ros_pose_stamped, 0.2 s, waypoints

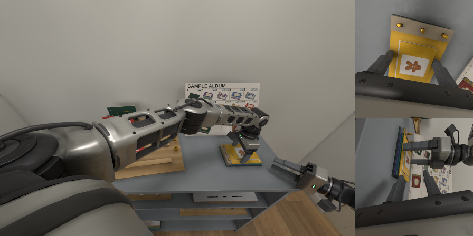R 569 -99 68, 12 98 -18, -14 19 97, 40. L 571 38 32, -1 0 -100, 78 63 0, 87. Base. Camera 108 53 509, 63 49 -60, 62 -79 0
right_pose: {position: {x: 0.5691, y: -0.0987, z: 0.0676}, orientation: {x: -0.016, y: 0.767, z: 0.635, w: 0.093}}
right_gripper: {position: 0.0404}
left_pose: {position: {x: 0.5705, y: 0.0383, z: 0.0322}, orientation: {x: -0.432, y: -0.902, z: -0.001, w: 0.004}}
left_gripper: {position: 0.0869}
base: {forward: 0.0000, left: 0.0000, turn_left: 0.000}

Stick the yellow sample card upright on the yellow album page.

right_pose: {position: {x: 0.5700, y: -0.0991, z: 0.0673}, orientation: {x: -0.015, y: 0.766, z: 0.635, w: 0.093}}
left_pose: {position: {x: 0.5705, y: 0.0383, z: 0.0371}, orientation: {x: -0.428, y: -0.904, z: -0.003, w: 0.001}}
left_gripper: {position: 0.0872}
